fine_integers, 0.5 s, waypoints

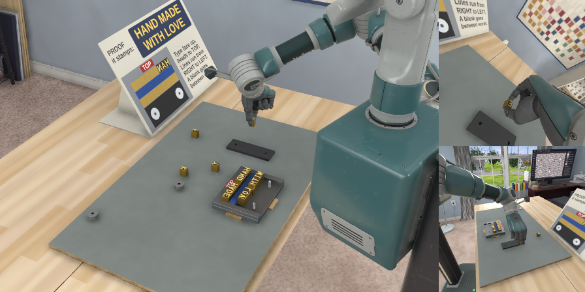R 560 -239 82, 1 -2 -100, 40 -91 2, 5, tips 15 33 124, 16 61 125, 7 44 65, -10 42 58, -22 41 52. Camera -283 707 885, 59 -57 -58, -70 -72 0
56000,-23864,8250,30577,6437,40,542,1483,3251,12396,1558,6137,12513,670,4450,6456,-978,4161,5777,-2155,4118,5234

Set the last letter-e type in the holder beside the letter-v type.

48065,-13636,8941,27240,14942,257,0,1524,3930,12225,1645,5484,12335,665,4447,6482,-984,4175,5757,-2079,4047,5314
